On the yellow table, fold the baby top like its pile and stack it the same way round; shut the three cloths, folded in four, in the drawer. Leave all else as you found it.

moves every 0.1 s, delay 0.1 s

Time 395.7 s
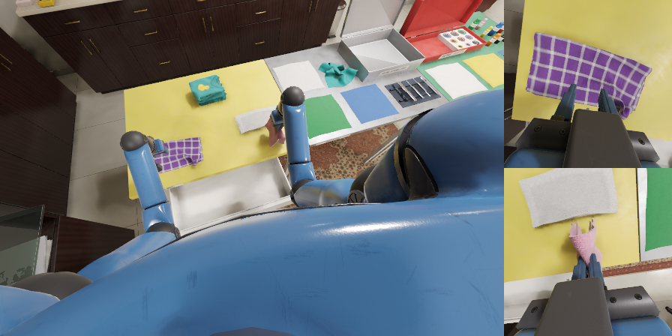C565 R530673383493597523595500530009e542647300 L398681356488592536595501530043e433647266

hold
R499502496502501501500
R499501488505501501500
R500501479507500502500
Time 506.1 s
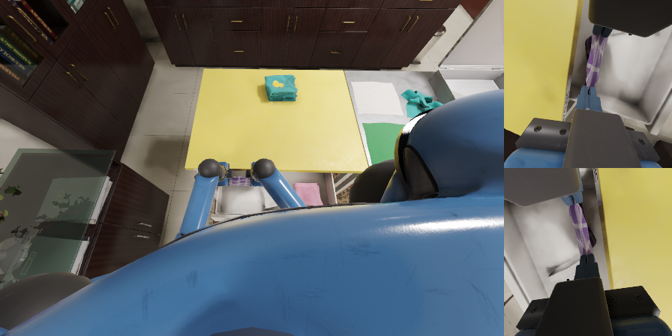C565 R501699333485595526504475597002e556650258 L474699334516595526499526404003e444651245

R500499507 L500499507501500500500
hold
hold
hold
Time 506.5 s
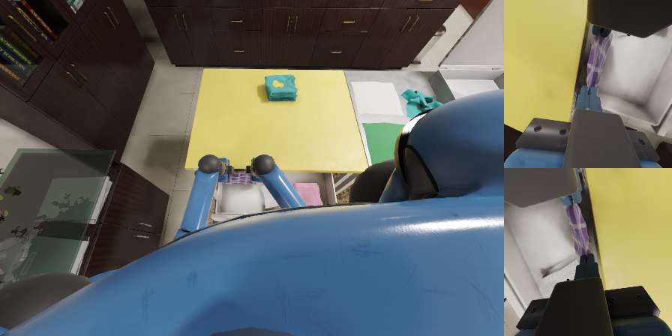C565 R501697336485595528505473596002e555650259 L474697337516595527499528404003e445651247

hold
hold
R499502501
hold
R499502501
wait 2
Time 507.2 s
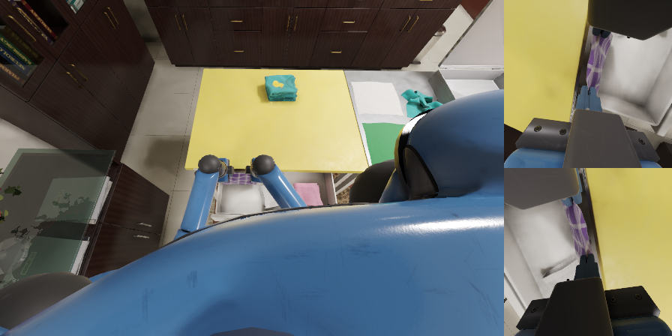C565 R501697336485595528505473596002e555650259 L474697337516595527499528404003e445651247

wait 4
R500503498 L500503499
R500504494499499500500 L500505495499500500500
R500506491 L500506491498500500500
R501507489499500500500 L501507489498500500500
